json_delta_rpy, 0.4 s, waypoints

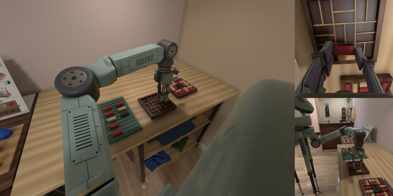R 520 -463 73, 0 1 -100, 95 -32 0, 43. Base. Camera 217 -59 473, 55 -53 -65, -70 -72 0

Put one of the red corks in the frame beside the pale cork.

{"arm": {"position": {"x": 1.6, "y": -10.4, "z": -5.1}, "rotation": {"roll": -0.7, "pitch": 0.0, "yaw": 3.8}, "grip": 0.32}, "base": {"forward": 0.0, "left": 0.3, "turn_left": 0.0}}
